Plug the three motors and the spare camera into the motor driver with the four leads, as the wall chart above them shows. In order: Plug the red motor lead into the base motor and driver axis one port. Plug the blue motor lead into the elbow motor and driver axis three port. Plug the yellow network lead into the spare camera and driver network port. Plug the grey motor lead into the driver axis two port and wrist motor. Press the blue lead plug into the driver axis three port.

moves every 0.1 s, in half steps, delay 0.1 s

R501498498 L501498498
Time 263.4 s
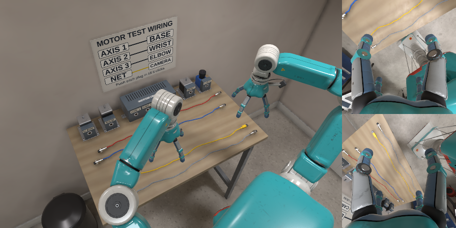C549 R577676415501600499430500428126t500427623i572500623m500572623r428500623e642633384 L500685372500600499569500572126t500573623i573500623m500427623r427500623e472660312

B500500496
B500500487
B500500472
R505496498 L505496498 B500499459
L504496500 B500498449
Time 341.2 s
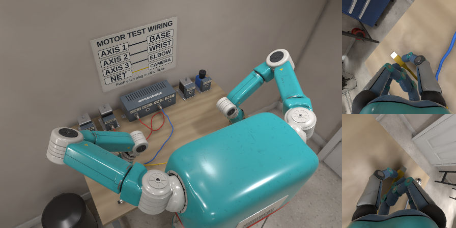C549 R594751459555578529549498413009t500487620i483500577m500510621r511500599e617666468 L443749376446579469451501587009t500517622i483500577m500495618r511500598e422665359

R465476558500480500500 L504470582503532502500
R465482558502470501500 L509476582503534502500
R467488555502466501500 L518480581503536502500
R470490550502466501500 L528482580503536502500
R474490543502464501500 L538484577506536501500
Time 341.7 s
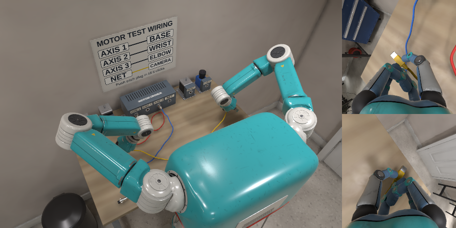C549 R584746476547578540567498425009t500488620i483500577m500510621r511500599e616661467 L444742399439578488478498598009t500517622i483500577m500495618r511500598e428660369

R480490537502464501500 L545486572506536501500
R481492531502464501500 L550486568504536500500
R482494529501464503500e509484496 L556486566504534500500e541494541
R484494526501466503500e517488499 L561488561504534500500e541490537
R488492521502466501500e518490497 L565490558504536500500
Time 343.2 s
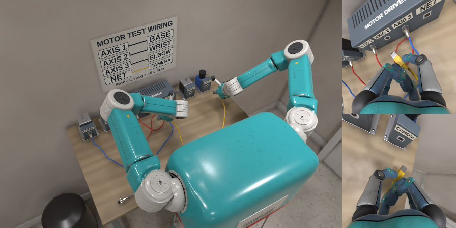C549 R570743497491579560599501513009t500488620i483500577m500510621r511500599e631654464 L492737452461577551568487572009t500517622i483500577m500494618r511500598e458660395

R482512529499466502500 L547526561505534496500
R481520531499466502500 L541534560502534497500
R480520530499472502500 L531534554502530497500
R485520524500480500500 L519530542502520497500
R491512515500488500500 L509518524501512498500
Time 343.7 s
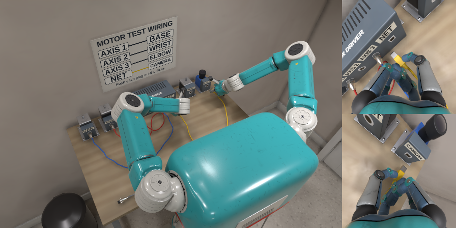C549 R564747505469579553588503547009t500488620i483500577m500510621r511500599e632656464 L506746471483576563588483544009t500518622i483500577m500495618r511500598e465669399

hold
hold
hold
R500498500501502498500 L497498501501500498500
R494498506501504494500 L492498509501504491500
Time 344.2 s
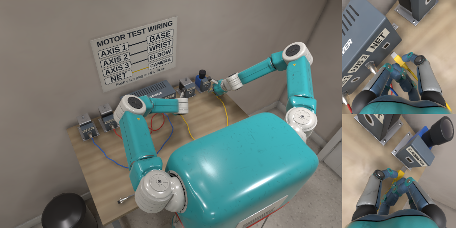C549 R563749508467579551586503551009t500488620i483500577m500510621r511500599e631657465 L507749474487576564590482539009t500518622i483500577m500495618r511500598e466671399

R487498513501506491500 L486496515499506486500
R486496515501506494500 L485496517499506486500
R493496512 L488496516499506490500
R495496511 L492496514500504496500
R494498510 L493496512
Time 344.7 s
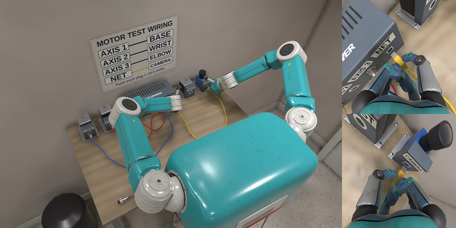C549 R560750511473580553588498548009t500488620i483500577m500510621r511500599e625656466 L504749478498577564590474535009t500517622i483500577m500495618r511500598e462673397

R494498510 L494498510
R495498509 L494498510
R495496509e483496501 L494496510
R493496512e481492500 L492496514
Re490500501 L491498511
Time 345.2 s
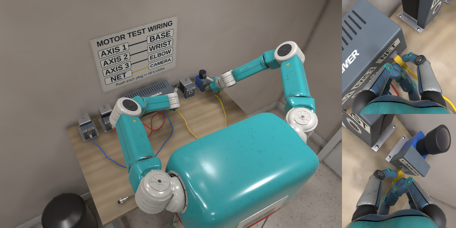C549 R559750513473580553588498548009t500488620i483500577m500510621r511500599e622656466 L503749481499577564590473534009t500518622i483500577m500495617r511500598e462673398

hold
hold
R494498506 L494500506
R493498508 L491502506
R495498511 L492502509
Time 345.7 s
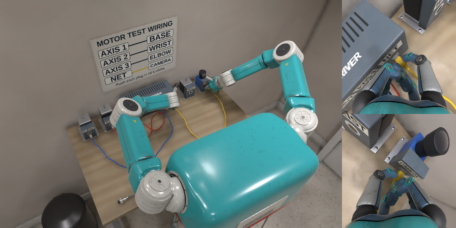C549 R558750514473580553588498548009t500488620i483500577m500510620r511500599e621656466 L502749482499577564590473534009t500518623i483500577m500496617r511500598e462674398

R496498514 L493500515
R492498514 L493500512
R490500508 L489498510
R496500507 L491498511
R498498508 L494498513
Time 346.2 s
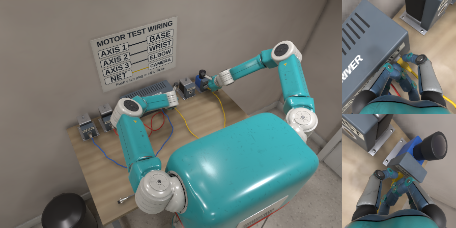C549 R557750516473580553588498548009t500488619i483500577m500511621r511500599e619656466 L501749483499577564590473534009t500518623i483500577m500496616r511500598e463674398

L494498510
R496498507
L495498509i500500504
hold
R500498500 L500498500
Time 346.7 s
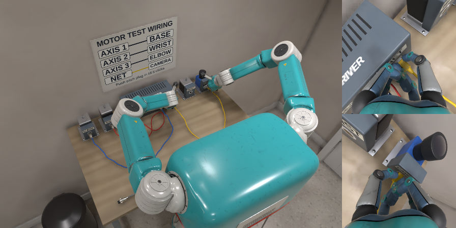C549 R557749516473580553588498548009t500488619i483500577m500511621r511500599e619656466 L501749484499577564590473534009t500519623i482500577m500496616r511500598e463675398

R504498493 L504496493
R504498493 L504496493i500500502
hold
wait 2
Lt500500499m500493500
Lt500500499
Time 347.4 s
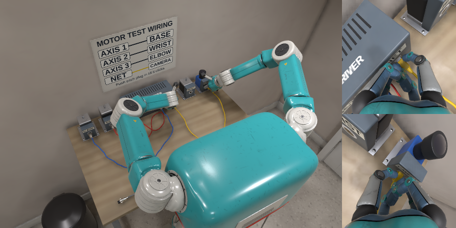C549 R557749516472580553588498548009t500488620i483500577m500510621r511500599e620656466 L501749484499577564590473534009t500519623i482500577m500496617r511500598e463674398

Lt500499500
Lt500500501m500493500
Lm500492501
Lm500491502
Lm500490503
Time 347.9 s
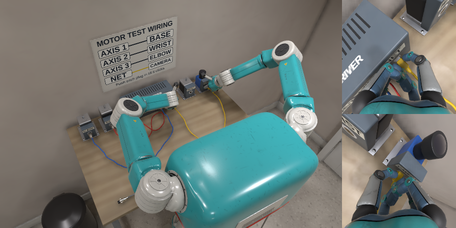C549 R557749516472580553588498548009t500488620i483500577m500510621r511500599e620656466 L501749483499577564590473534019t500519624i482500577m500487616r511500598e463674398

Lt500499499m500492502
hold
Lm500495501
L499498497m500493501
Lm500491501
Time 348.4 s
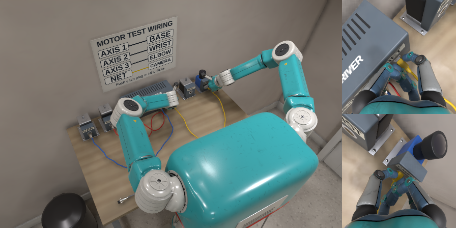C549 R557749516472580553588498548009t500488620i483500577m500511621r511500599e620656466 L501749483499577564590473534028t500519623i482500577m500478619r511500598e463674398

L500498496m500490501
L503500490498496503500m500490501
L505500484497492510500m500493501
L509498482495490516500m500496501
L511498481494486522500m500501501
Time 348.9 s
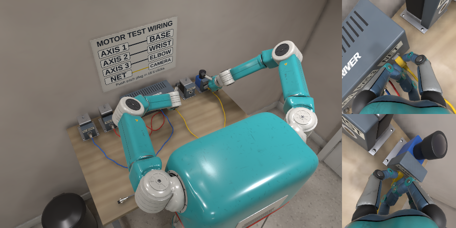C549 R557749516472580553588498548009t500488620i483500577m500511621r511500599e620656466 L502749482493578562590478538034t500519623i482500577m500471619r511500598e464673399

L513498482491484523500m500506501
L512498484491484523500m500506500e554492514
L505498484494488517500m500504499
L501498487495492511500
L498500492497496505500m500501500
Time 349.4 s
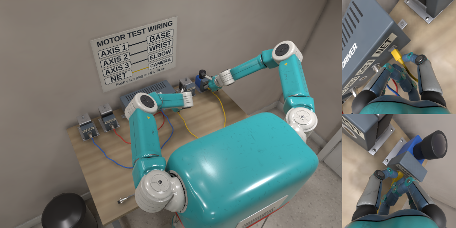C549 R557749516472580553588498548009t500488620i483500577m500510621r511500599e620656466 L504750477471579554587498550030t500519623i482500577m500476620r511500598e476671402

L500498496m500500501
hold
hold
Lm500507501
hold
hold
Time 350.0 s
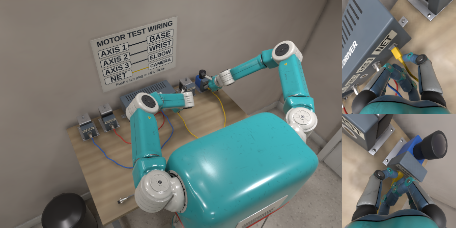C549 R557749516472580553588498548009t500488620i483500577m500510621r511500599e620656466 L504750477469579553586500551027t500519623i482500577m500478621r511500598e477671402

Lm500507500
Lm500508499
Lm500509499
Lm500509498
Lm500510497
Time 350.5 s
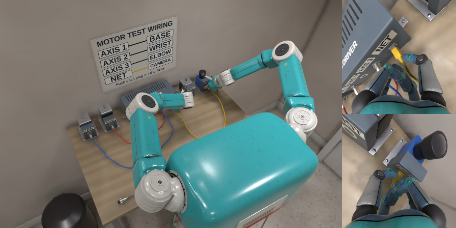C549 R557749516472580553588498548009t500488620i483500577m500510621r511500599e620656466 L504750477469579553586500551016t500519623i482500577m500489621r511500598e477671402

Lm500510496
Lm500510495
hold
hold
L502496501
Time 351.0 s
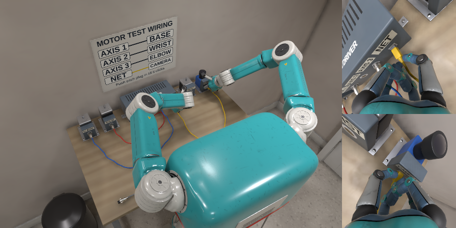C549 R557749516472580553588498548009t500488620i483500577m500510621r511500599e620656466 L504750477469579553586500551004t500519623i482500577m500501616r511500598e477671402

L502494504m500504498
L499494509m500505497
L494496513m500505497
L492498514m500505497
L488496516m500506496
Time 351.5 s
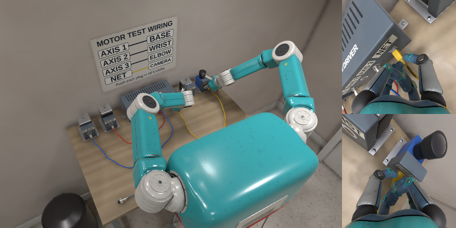C549 R558749516472580553588498548009t500488620i483500577m500510621r511500599e620656466 L504750478469579553586499550003t500520623i482500577m500503615r511500598e478672402

L485496517
L484496518
L485494517
L487494513m500499501
L491496506
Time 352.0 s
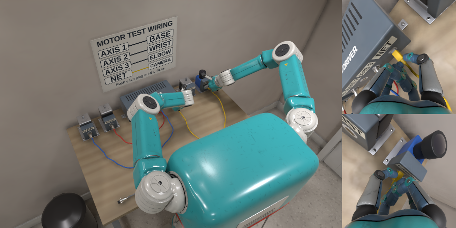C549 R558749515472580554588498548009t500488620i483500577m500510621r511500599e620657466 L504750479470580553587499550003t500520623i482500577m500504614r511500598e478673402

R502498497 L495496497m500499502
L496496495
hold
Lm500501499
Lm500502498
Lm500502497
